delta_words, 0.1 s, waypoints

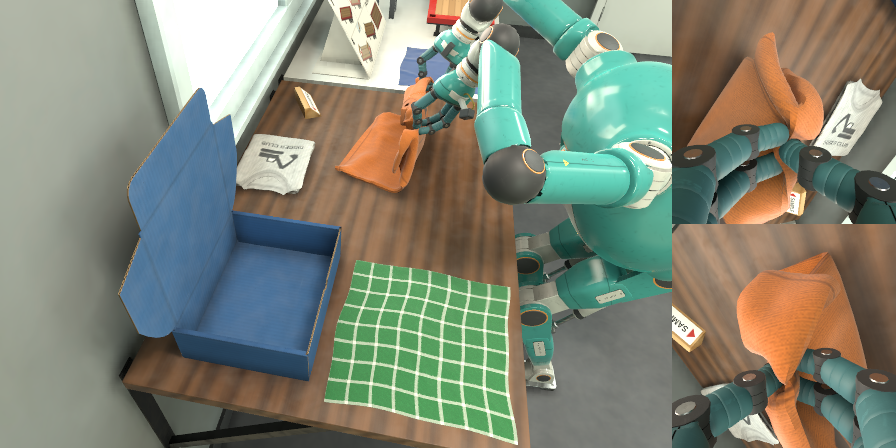R 237 662 1147, -45 89 9, 72 42 -55, 0, tips 0 -7 142, 12 8 145, -12 8 144. L 191 630 912, -51 85 11, -85 -48 -24, 0, tips 0 5 142, 12 -5 144, -12 -6 144. Base. Camera 825, 1 72 70, 100 -1 0

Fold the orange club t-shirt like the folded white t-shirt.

R left 27 up 24 away 5 tipleft 2t500525484i500479489m500480489 L left 27 up 30 away 5 tipleft 2t500476484i500518490m500521489 B500500500
